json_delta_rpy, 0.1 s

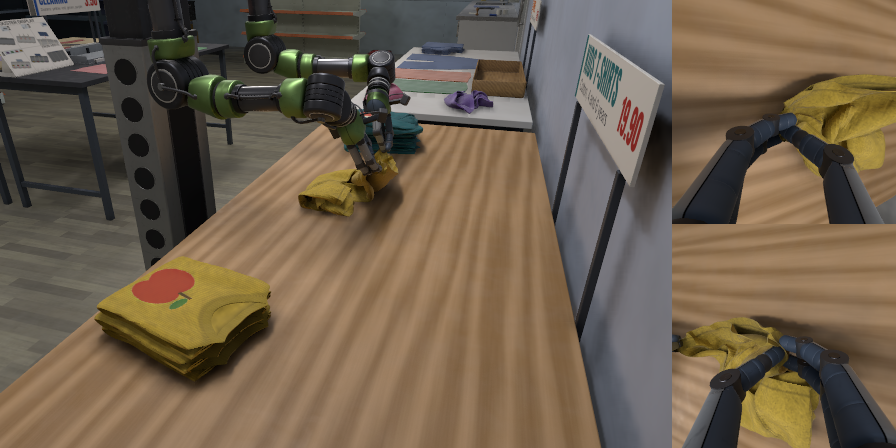R 506 -130 114, 37 31 -88, 20 -95 -25, 0, tips 0 -8 145, 12 3 147, -12 4 146. L 486 95 88, 25 -35 -90, -14 -93 33, 0, tips 0 3 144, 12 4 144, -12 -6 146. Base. Camera 736 -1169 504, -26 85 -45, 96 29 0

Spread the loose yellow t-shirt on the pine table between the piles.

{"right": {"position": {"x": 4.3, "y": -3.0, "z": -6.7}, "rotation": {"roll": 0.4, "pitch": 0.0, "yaw": -0.4}}, "left": {"position": {"x": 5.2, "y": 2.4, "z": -10.7}, "rotation": {"roll": -0.6, "pitch": 1.3, "yaw": 0.0}}}
